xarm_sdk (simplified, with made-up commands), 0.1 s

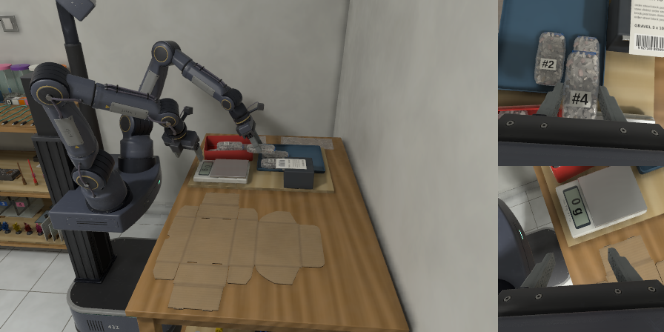R 358 -88 162, 12 45 -88, 97 -26 0, 80. L 595 131 104, 49 1 -87, 0 -100 -1, 52. Base. Camera 659 -1197 741, -7 87 -48, 100 8 0
right.set_servo_cartesian([358.5, -87.6, 161.5, -180.0, -28.0, 75.1])
right.set_gripper_position(618)
left.set_servo_cartesian([595.4, 130.5, 104.4, -179.7, -29.3, 0.0])
left.set_gripper_position(402)
base.move(0.0, 0.0, 0.0)

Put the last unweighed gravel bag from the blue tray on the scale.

right.set_servo_cartesian([358.4, -87.8, 161.6, -180.0, -28.0, 75.1])
left.set_servo_cartesian([554.1, 98.8, 104.7, -179.7, -29.1, 0.0])
left.set_gripper_position(367)
